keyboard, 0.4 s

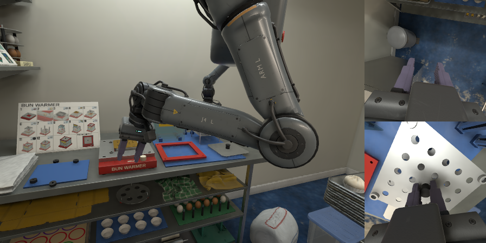R 189 336 1364, 0 100 -1, 44 1 90, 21. L -157 265 575, -31 94 14, 90 25 37, 42. Base. Camera 482, 1 25 97, 100 -5 0

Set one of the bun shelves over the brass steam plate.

R> a1 r31 s25 x20
